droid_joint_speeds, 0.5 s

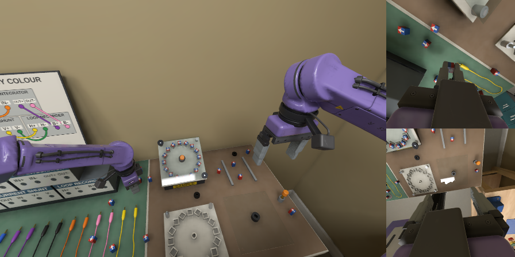R joints 149 72 64 121 -6 -138 103, 360 -289 341, 0 0 -100, 0 -100 0, 94. L joints 127 20 34 99 -37 -59 -5, 508 149 81, 1 0 -100, -93 -37 0, 15. Torso joints 784. Base. Camera 134 -16 652, 77 -16 -62, -20 -98 0

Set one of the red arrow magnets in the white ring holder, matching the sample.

[0.00, 0.00, 0.00, 0.00, 0.00, 0.00, 0.00, 0.00, 0.09, -0.33, 0.28, 0.35, -0.11, 0.17, 0.17, 1.00, 0.001, 0.000, 0.000, 0.000]
